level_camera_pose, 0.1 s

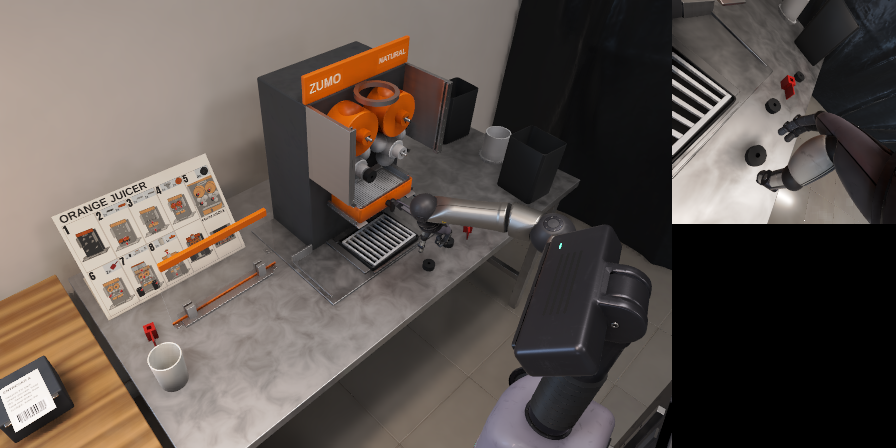R 258 962 962, -15 99 -3, 83 15 54, 54, tips 12 6 104, 20 72 105, 5 73 105, -9 34 55. Base. Camera 1775, 0 68 74, 100 0 0
R565741490485599497583515554054t500500500i500500500m500500500r500500500 B500500500

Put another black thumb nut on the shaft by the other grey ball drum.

R565744491499600500576501565054t500501500r500500499
